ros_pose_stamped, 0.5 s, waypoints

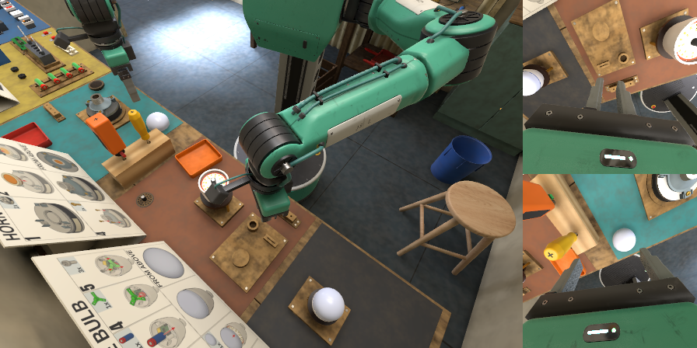R 571 -299 205, 1 0 -100, -53 -85 0, 96. L 742 199 182, 0 0 -100, -73 -69 0, 22. Base. Camera 958 278 657, -52 -21 -83, -43 90 3
right_pose: {position: {x: 0.5715, y: -0.2989, z: 0.2049}, orientation: {x: -0.961, y: 0.276, z: -0.006, w: 0.001}}
right_gripper: {position: 0.0959}
left_pose: {position: {x: 0.7416, y: 0.1993, z: 0.1818}, orientation: {x: -0.919, y: 0.395, z: -0.001, w: 0.001}}
left_gripper: {position: 0.0220}
base: {forward: 0.0000, left: 0.0000, turn_left: 0.000}

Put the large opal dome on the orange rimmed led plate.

right_pose: {position: {x: 0.5203, y: -0.3130, z: 0.0645}, orientation: {x: -0.946, y: 0.324, z: -0.004, w: 0.002}}
left_pose: {position: {x: 0.7421, y: 0.1992, z: 0.1819}, orientation: {x: -0.919, y: 0.395, z: -0.002, w: 0.002}}
base: {forward: 0.0000, left: -0.0001, turn_left: 0.000}
